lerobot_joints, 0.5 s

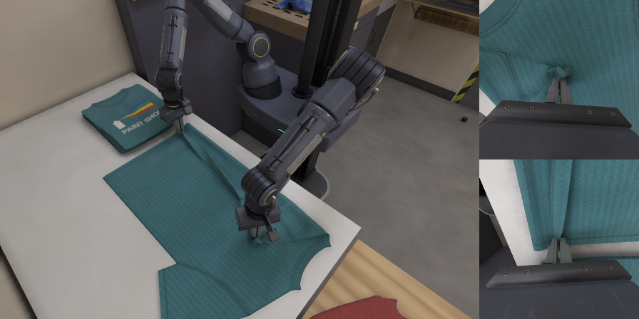R joints 18 37 19 107 -47 47 -57, 446 -231 26, 0 -1 -100, 100 1 0, 4. L joints 6 49 -1 77 -24 54 -114, 567 266 25, 0 0 -100, 85 -53 0, 3. Torso joints 481. Base. Camera 867 484 756, -48 -45 -75, -69 73 0
{"right_j1.pos": 17.9, "right_j2.pos": 37.0, "right_j3.pos": 19.3, "right_j4.pos": 107.4, "right_j5.pos": -46.6, "right_j6.pos": 46.8, "right_j7.pos": -57.0, "right_grip.pos": 4, "left_j1.pos": 5.8, "left_j2.pos": 49.0, "left_j3.pos": -0.7, "left_j4.pos": 77.0, "left_j5.pos": -24.3, "left_j6.pos": 54.2, "left_j7.pos": -113.5, "left_grip.pos": 3, "t1.pos": 481.5, "forward.pos": 0.0, "left.pos": 0.0, "turn_left.pos": 0.0}

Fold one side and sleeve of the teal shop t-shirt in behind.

{"right_j1.pos": 17.9, "right_j2.pos": 36.5, "right_j3.pos": 19.6, "right_j4.pos": 107.5, "right_j5.pos": -46.1, "right_j6.pos": 47.4, "right_j7.pos": -57.3, "right_grip.pos": 0, "left_j1.pos": 5.3, "left_j2.pos": 47.2, "left_j3.pos": -0.4, "left_j4.pos": 77.3, "left_j5.pos": -24.1, "left_j6.pos": 56.0, "left_j7.pos": -113.5, "left_grip.pos": 0, "t1.pos": 481.4, "forward.pos": 0.1, "left.pos": 0.2, "turn_left.pos": 0.0}
